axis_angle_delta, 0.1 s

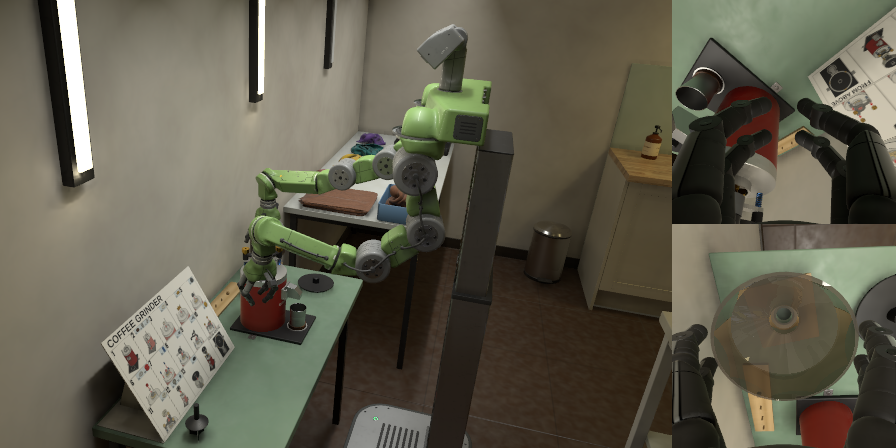R 656 -259 861, -1 0 -100, -100 1 1, 126, tips 19 -79 143, 18 78 145, -18 80 143, -18 -79 144. L 504 222 920, 17 -18 -97, 70 71 0, 23, tips 18 20 146, 18 -20 146, -18 -20 147, -18 20 146. Base. Camera -53 1595 1811, 21 -89 -40, -96 -26 7

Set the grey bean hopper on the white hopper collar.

right position: 0.0 0.1 -0.4; rotation: -0.05 -1.00 -0.07 0.2; thumb: 0.0 0.3 0.2; index: 0.0 -0.3 0.2; middle: 0.0 -0.5 0.3; ring: 0.0 0.3 0.2
left position: 0.0 0.0 0.0; rotation: 0.77 -0.53 -0.35 0.1; gripper: 2.4; thumb: 0.0 0.0 0.0; index: 0.0 0.0 0.0; middle: 0.0 0.0 0.0; ring: 0.0 0.0 0.0
base: 0.0 0.0 0.0
